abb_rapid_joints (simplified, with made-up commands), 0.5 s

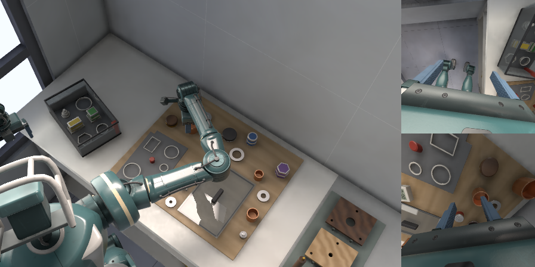R joints 81 110 -81 97 93 -90 -74, 251 -615 912, 0 0 -100, 87 -49 0, 57. L joints 108 4 -90 74 -73 96 -109, 463 -41 1028, 0 0 -100, 0 -100 0, 110. Torso joints 329. Base. Camera -497 -93 2386, 40 -31 -86, -58 -81 3
T_ROB_R: MoveAbsJ [80.9,110.1,-81.5,96.6,93.2,-89.7,-73.8], v10, fine, tool0;
T_ROB_R: g_MoveTo 56.7;
T_ROB_L: MoveAbsJ [108.0,4.4,-90.5,74.2,-72.9,95.7,-109.5], v10, fine, tool0;
T_ROB_L: g_MoveTo 110.0;
Set_torso [329.3];
Set_base [0.0,0.0,0.0];

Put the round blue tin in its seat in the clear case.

T_ROB_R: MoveAbsJ [81.3,114.7,-84.7,78.4,94.2,-88.5,-88.0], v300, fine, tool0;
T_ROB_L: MoveAbsJ [107.9,4.5,-90.6,74.3,-73.0,95.5,-109.4], v10, fine, tool0;
Set_torso [330.9];
Set_base [0.0,0.2,0.0];
